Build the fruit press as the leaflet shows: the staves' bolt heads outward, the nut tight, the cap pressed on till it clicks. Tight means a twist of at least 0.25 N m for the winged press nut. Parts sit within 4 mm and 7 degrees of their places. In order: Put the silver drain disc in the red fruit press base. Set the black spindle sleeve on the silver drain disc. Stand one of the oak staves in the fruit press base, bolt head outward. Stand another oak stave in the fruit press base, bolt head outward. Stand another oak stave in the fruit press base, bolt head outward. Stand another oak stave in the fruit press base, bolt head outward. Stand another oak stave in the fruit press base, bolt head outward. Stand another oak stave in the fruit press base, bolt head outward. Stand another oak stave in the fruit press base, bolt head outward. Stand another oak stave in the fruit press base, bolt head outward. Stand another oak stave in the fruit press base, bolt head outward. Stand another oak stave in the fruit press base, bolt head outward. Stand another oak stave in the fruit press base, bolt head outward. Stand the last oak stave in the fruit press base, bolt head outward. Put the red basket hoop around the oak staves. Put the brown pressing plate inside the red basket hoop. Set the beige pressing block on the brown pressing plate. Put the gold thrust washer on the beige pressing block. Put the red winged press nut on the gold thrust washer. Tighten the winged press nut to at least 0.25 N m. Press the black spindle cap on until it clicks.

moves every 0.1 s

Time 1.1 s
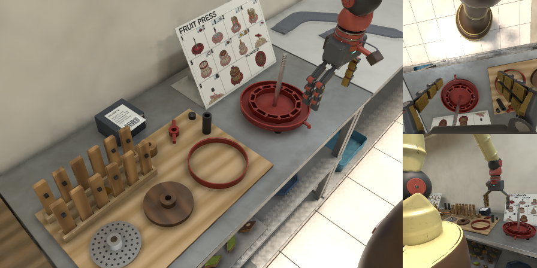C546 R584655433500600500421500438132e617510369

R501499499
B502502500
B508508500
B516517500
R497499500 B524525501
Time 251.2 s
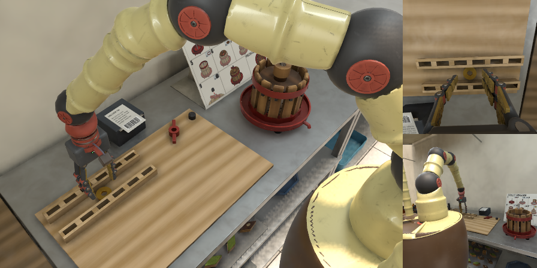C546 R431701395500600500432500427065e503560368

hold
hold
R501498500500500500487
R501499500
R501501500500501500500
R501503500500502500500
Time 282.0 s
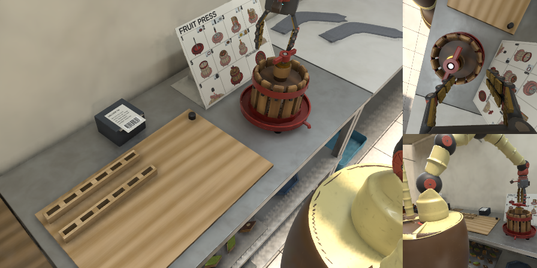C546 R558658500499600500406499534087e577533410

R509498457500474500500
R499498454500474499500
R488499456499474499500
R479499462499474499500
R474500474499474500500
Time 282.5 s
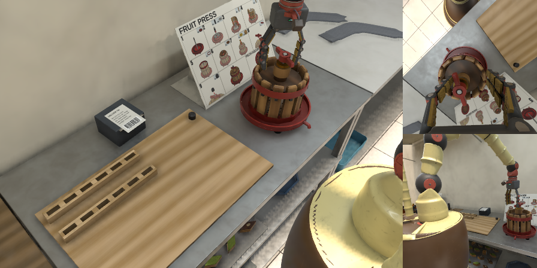C546 R559659479500600501401500486087e577524397

R471499485499474500500
R473499497499474500500
R478499508499474500500
R490499517499474501500
R502499523500474501500
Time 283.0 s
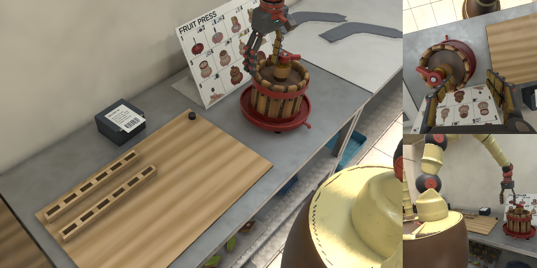C546 R546659476501600500419500441087e571526399

R516500523500474501500
R528499519500474500500
R537499511501474500500
R543499502501474500500
R543498490501474500500
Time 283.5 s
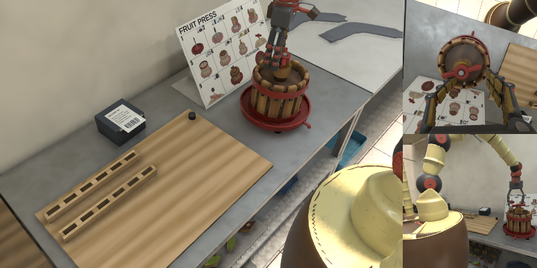C546 R560660486500600500460500408086e578528403

R540498479500474500500
R532498471500474500500
R522499466500474499500
R509499466500474499500
R497500469500474499500
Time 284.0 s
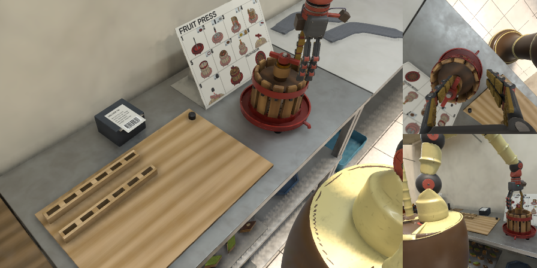C546 R575660472499600500508500400088e585521394

R487499478500476499500
R480499488499477499500
R476500500499480500500
R476500512499483500500
R481499523500486500500
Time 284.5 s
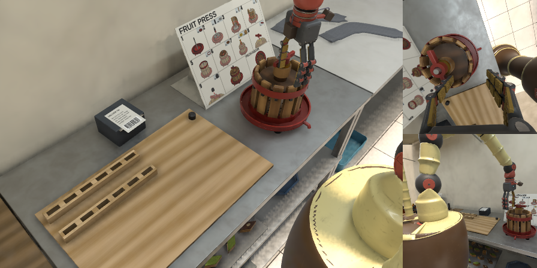C546 R567661468500600500543500410087e580521393

R487499531500488501500
R498499533500491501500
R510499533501495501500
R516499525
R516499515501499500500
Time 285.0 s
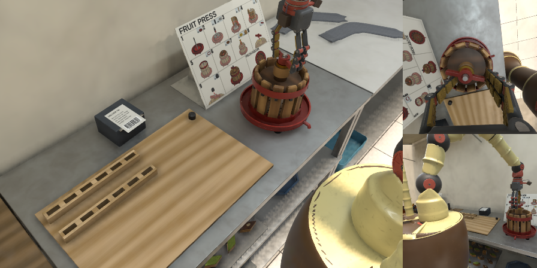C546 R565661485500600499558500418086e580528404

R511498505
hold
R500498498
hold
hold
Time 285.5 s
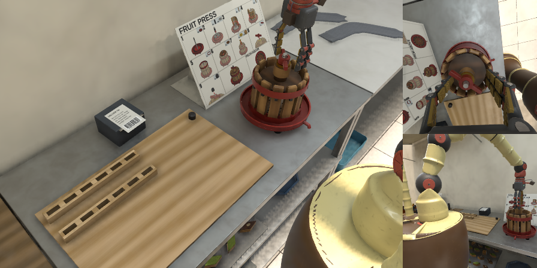C546 R568661487500600500558500419087e581529405

hold
R500498499
R500498499
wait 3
R503499499
R505499500
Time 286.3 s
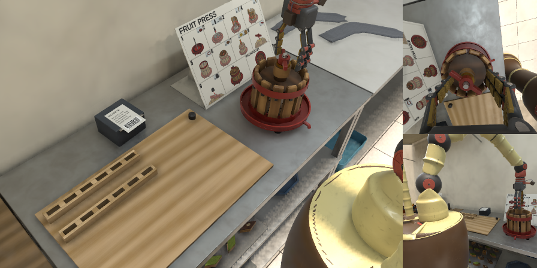C546 R569661487500600500558500419087e581529405

R506499500
R506498500
R506498499
R506498499
R505498499
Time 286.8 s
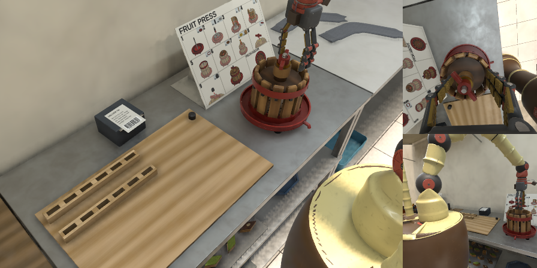C546 R572661488500600500558500419087e583529405

R505498499
R505498498
R506498498
R507498498
R507498498
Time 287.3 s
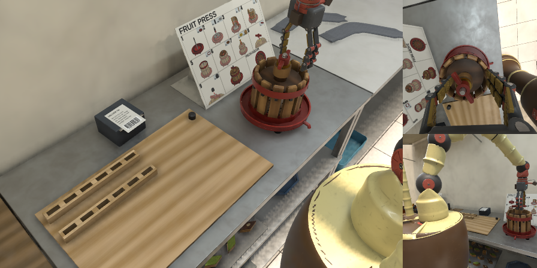C546 R573662488499600500559500419088e584529405

R508498497
R501498499500500500500
R500498500500501500500
hold
R501498499
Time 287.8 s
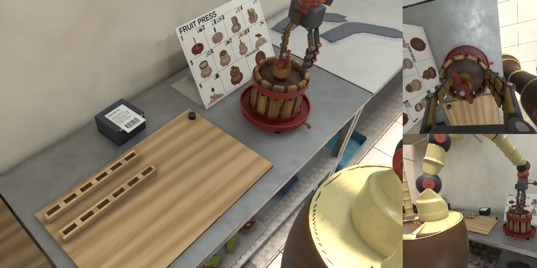C546 R574661488499600500559500420088e584529405

hold
hold
R496497499501502499500
R492496499
R492491498500501499500
R495484498500500500462
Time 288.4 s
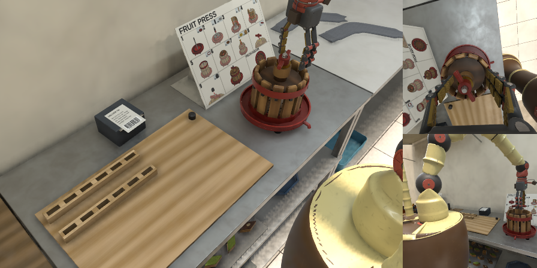C546 R572660488500600500558500418087e582528405

R496474499
R493469498500502500500
R479473495500506500500
R463483493500511500500
R447497491499517500500
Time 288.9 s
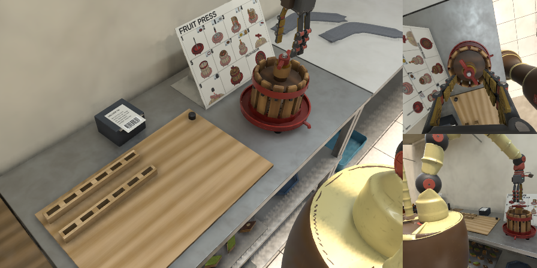C546 R563648487500600501551501414066e579523399

R438506490499523500500
R435513488500526500500
R436515488500527500500
R438518488500527500500
R438521489500527501500
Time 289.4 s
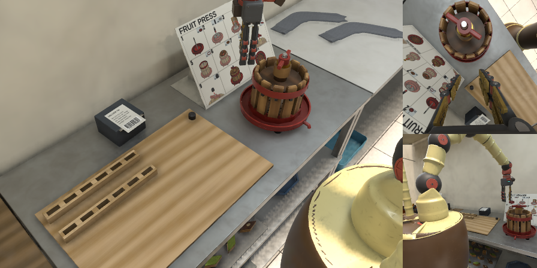C546 R530655481501600500507499400049e563529401

R439525490501527501500
R440529490501526501500
R444535490500524501500
R450539491500521501500
R462543493501513501500
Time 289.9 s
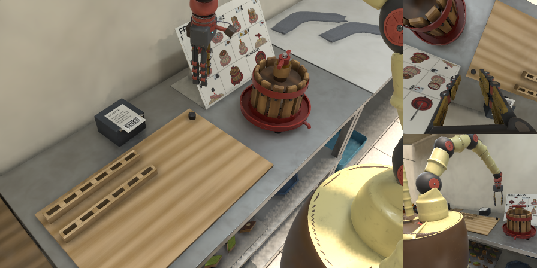C546 R501670477501600499466500406049e545542405

R475541495501506501500
R489533496
R498521499
R502509500
R502502500
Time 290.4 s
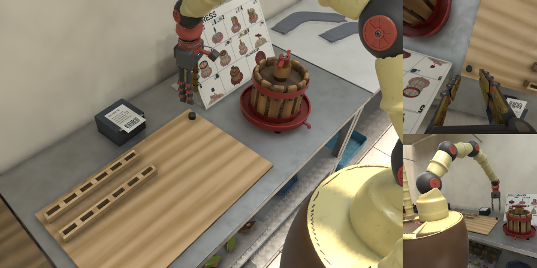C546 R492688475501600500458500409049e539552409

hold
hold
hold
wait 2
R502499500
hold
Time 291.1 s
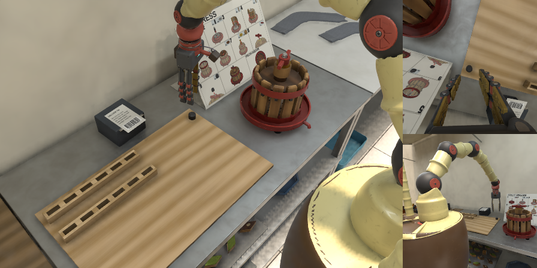C546 R492688475500600500458500409049e539552409

R502498500
hold
hold
R502505500500495500500
R502513501500490501500
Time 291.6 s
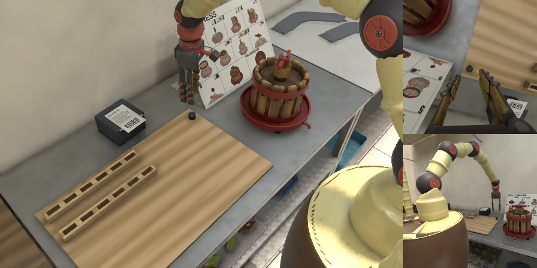C546 R492688476500600500459500409049e539553409

R502526501500489501500
R502534501500491500500
R503538499500494500500
R501533500
R502524499
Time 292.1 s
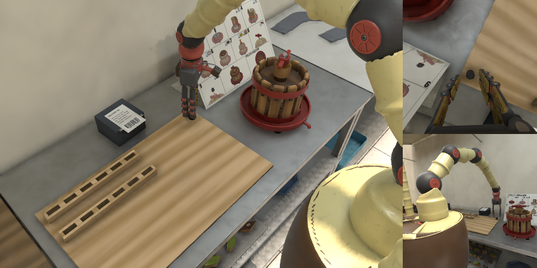C546 R492706476500600499473499404049e536564414

R502514499501500500466
R502505499
R501500499
hold
hold
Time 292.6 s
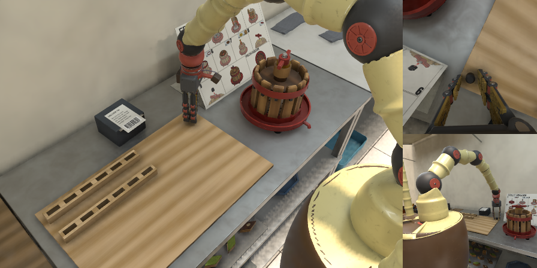C546 R492710476500600500473500404041e535567415

hold
hold
hold
hold
hold
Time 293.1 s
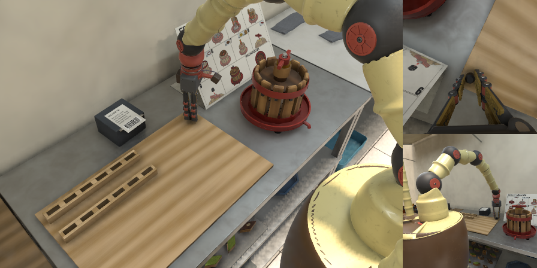C546 R492710476500600500473500404024e535567415

R501497500
R501492500
R501483500
R504468500
R508455501
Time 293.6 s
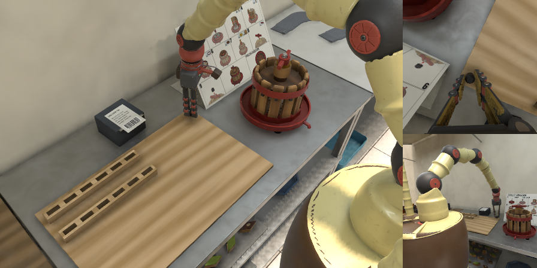C546 R493704476500600501473501404024e537562413

R517444502
R526439504
R536440506499500500500
R543444507
R549450508
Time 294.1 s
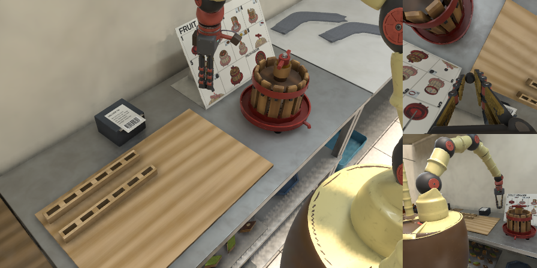C546 R507674479499600501473501404024e550541406

R553454508
R557458508
R559461508
R561463509
R562466509
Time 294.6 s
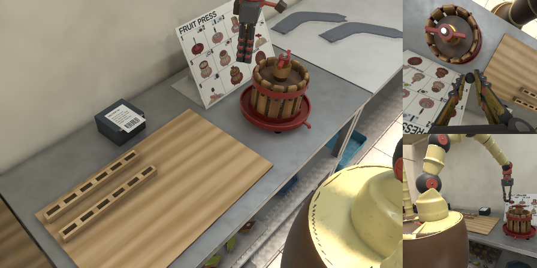C546 R536653483499600501473500404024e567527400

R561470509
R559476508
R549488507
R537500505
R520511502
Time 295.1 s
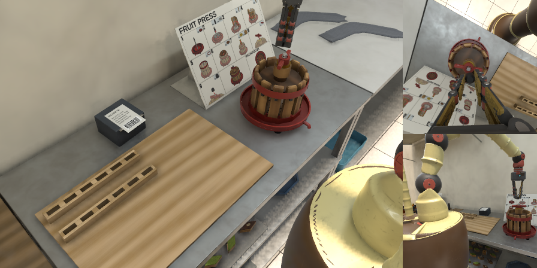C546 R562644487499600500473500404024e580522399

R508514500
R502510498
R500502498
R500498498
hold
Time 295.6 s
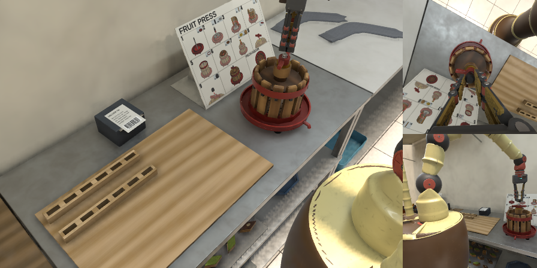C546 R566649488500600500473500404024e580524400

hold
hold
hold
hold
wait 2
R499498497
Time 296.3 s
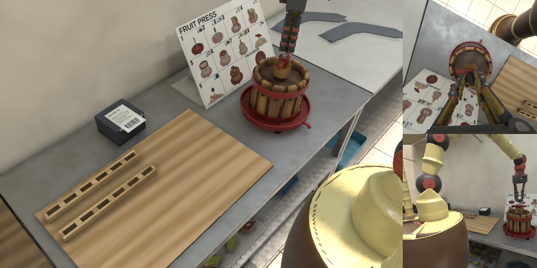C546 R566649488500600500473500404024e580524401

hold
R499498497
R499498498
hold
hold
R500499498
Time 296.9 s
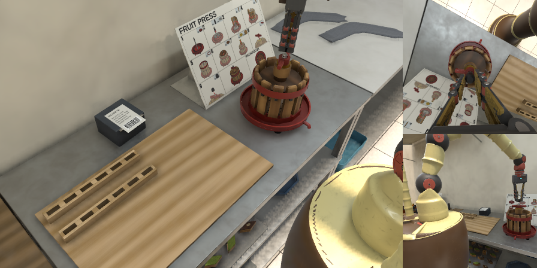C546 R565649488500600500473500404024e580524400

R500501498
R500503498
R500503498
R500503498
R500503498
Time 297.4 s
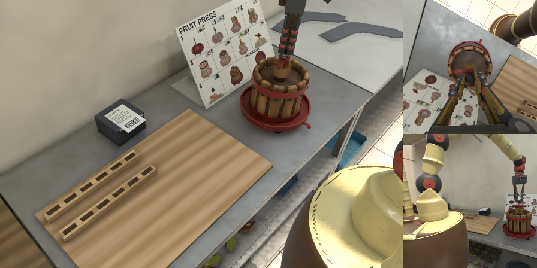C546 R565651488500600500473500404024e580525401

R500503498
R500503498
R500503498
R500504498
R500503498
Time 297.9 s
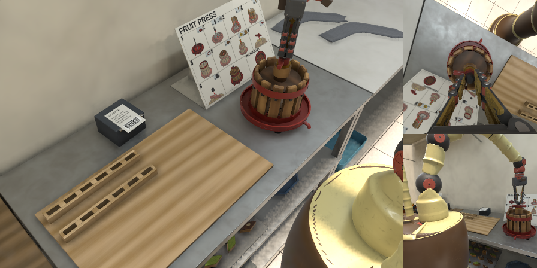C546 R565654488500600500473500404024e580526402

R500503498
R500505498
R500507498
R500508498
hold
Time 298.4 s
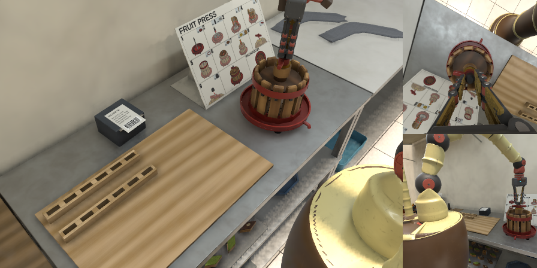C546 R565654488500600500473500404024e580526403

hold
R500499500500500500500
hold
hold
hold
R500498498
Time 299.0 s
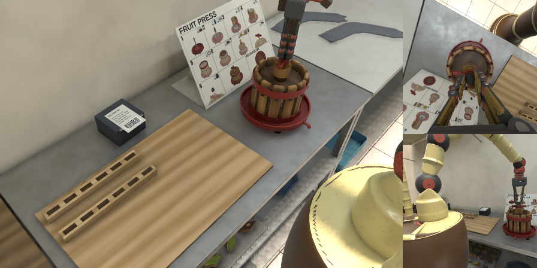C546 R565654488500600500473500404024e580526402

hold
hold
hold
R500498498500500500520
hold
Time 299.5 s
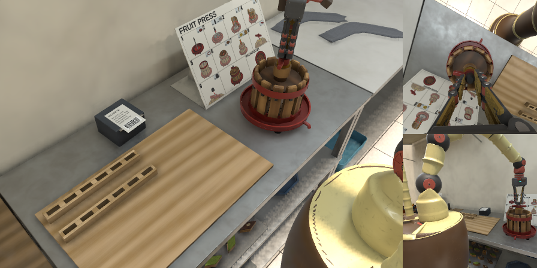C546 R565654488500600500473500404024e580526402

hold
hold
hold
hold
hold
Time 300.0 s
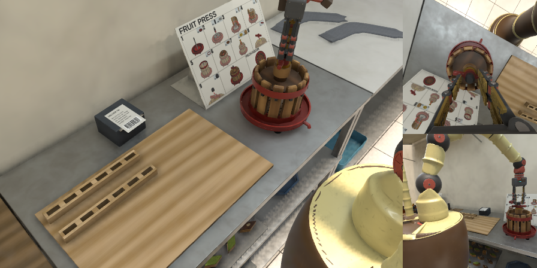C546 R565654488500600500473500404044e580526402

hold
R500498499500500500526
R500496499
R499491499
R499476497
R500460494
R503452484
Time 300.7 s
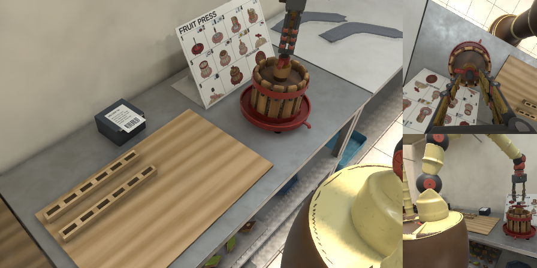C546 R565646487500600500473500404053e581522398

R505455472
R507465462
R507475459
R506486467
R503492480
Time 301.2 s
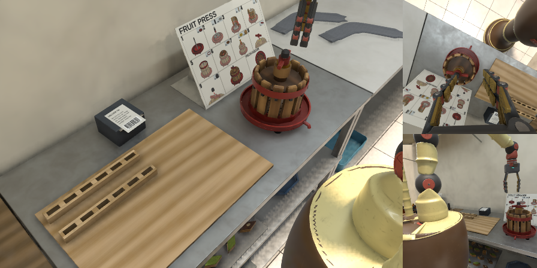C546 R568630471500600501473501404070e584510379

R501497491
hold
hold
R501498498
hold
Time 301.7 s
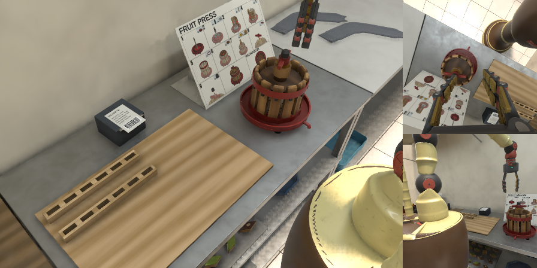C546 R569629468500600500473500404070e584510378

R502498497
hold
R501498498
hold
hold
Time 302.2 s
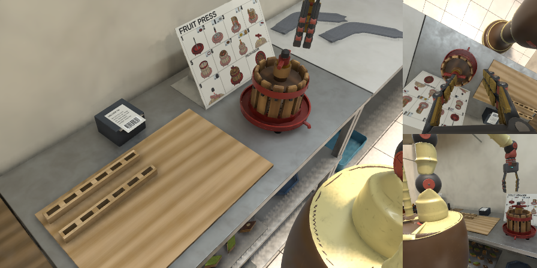C546 R569629468500600500473500404070e584510377

hold
hold
hold
hold
hold
